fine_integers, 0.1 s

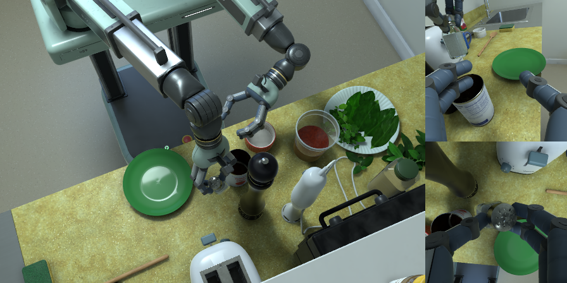R 678 -13 1121, 34 -3 -94, 21 -97 10, 22, tips 0 -17 143, 12 26 145, -12 19 145. L 539 94 1078, 36 -90 -25, -92 -30 -24, 59, tips 0 38 146, 12 -38 147, -12 -38 147. Camera 985 -146 2187, -35 14 -93, 38 92 0
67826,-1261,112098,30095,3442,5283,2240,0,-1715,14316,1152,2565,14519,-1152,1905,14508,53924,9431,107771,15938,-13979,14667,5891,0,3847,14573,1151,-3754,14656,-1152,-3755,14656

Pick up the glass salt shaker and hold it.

64014,-1112,111323,29430,-1845,4809,747,0,844,12907,1152,364,13758,-1151,-389,13539,53943,9439,107761,15942,-13977,14669,5906,0,3879,14576,1151,-3793,14659,-1152,-3793,14659
